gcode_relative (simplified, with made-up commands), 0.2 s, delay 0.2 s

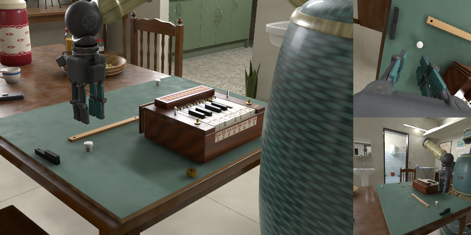R 653 137 138, 0 0 -100, 4 -100 0, 34. Base. Camera -169 682 508, 64 -68 -36, -72 -70 3

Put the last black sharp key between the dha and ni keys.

G91 G1 X11.1 Y26.3 Z-23.1 A0.1 B-0.2 C0.3 S34.2
